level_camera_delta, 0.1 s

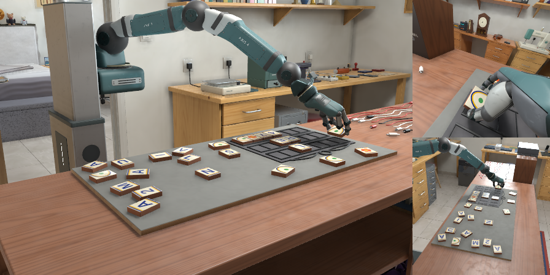R 415 330 1268, 40 87 28, 57 0 -82, 34, tips 15 12 124, 16 79 125, 6 45 63. Base. Camera 384, 0 27 96, 100 1 0

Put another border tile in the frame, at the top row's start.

R500512499499500501485t500508499i500492499m500500501 B500500500
